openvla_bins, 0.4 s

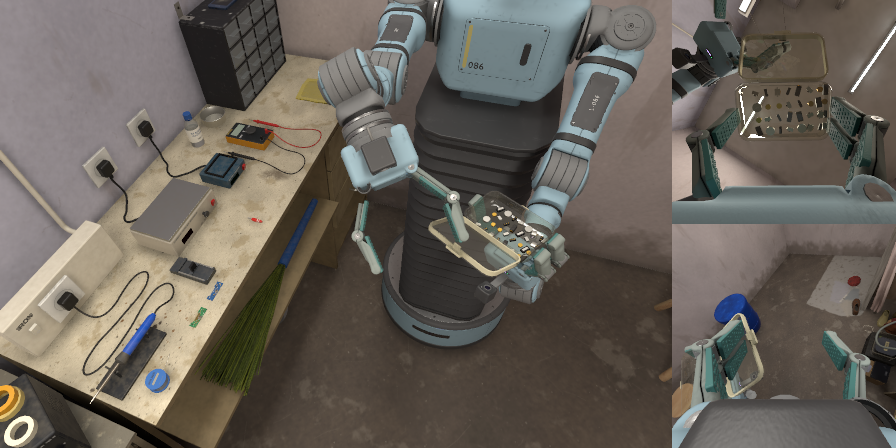R 99 31 523, 36 93 -9, -92 37 15, 95. L 234 0 577, -40 -45 -80, 59 54 -60, 104. Camera 902, -6 -63 -77

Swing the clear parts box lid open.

148 89 117 122 105 117 202 128 128 128 128 128 128 200
